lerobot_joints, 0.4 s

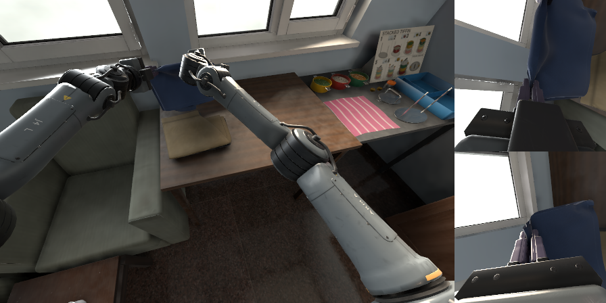R joints 84 3 -58 40 -9 -59 -27, 879 -134 1074, 89 -30 -34, -36 0 -93, 11. L joints 106 11 -117 45 -13 4 37, 875 56 1073, 84 -42 -33, -36 0 -93, 7. Torso joints 258. Base. Head -18 54. Camera 229 -23 1382, 56 -18 -81, -31 -95 0
{"right_j1.pos": 83.8, "right_j2.pos": 3.3, "right_j3.pos": -58.4, "right_j4.pos": 40.1, "right_j5.pos": -9.2, "right_j6.pos": -59.4, "right_j7.pos": -27.2, "right_grip.pos": 12, "left_j1.pos": 105.5, "left_j2.pos": 11.4, "left_j3.pos": -117.4, "left_j4.pos": 45.4, "left_j5.pos": -12.9, "left_j6.pos": 4.5, "left_j7.pos": 37.3, "left_grip.pos": 8, "t1.pos": 258.3, "forward.pos": 0.0, "left.pos": 0.0, "turn_left.pos": 0.0, "pan.pos": -18.0, "tilt.pos": 54.0}

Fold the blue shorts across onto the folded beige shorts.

{"right_j1.pos": 86.5, "right_j2.pos": -1.9, "right_j3.pos": -61.5, "right_j4.pos": 26.3, "right_j5.pos": -4.3, "right_j6.pos": -49.5, "right_j7.pos": -27.4, "right_grip.pos": 7, "left_j1.pos": 100.9, "left_j2.pos": 5.2, "left_j3.pos": -117.7, "left_j4.pos": 31.6, "left_j5.pos": -8.8, "left_j6.pos": 8.5, "left_j7.pos": 34.6, "left_grip.pos": 5, "t1.pos": 258.4, "forward.pos": 0.0, "left.pos": 0.0, "turn_left.pos": 0.0, "pan.pos": -17.9, "tilt.pos": 54.0}
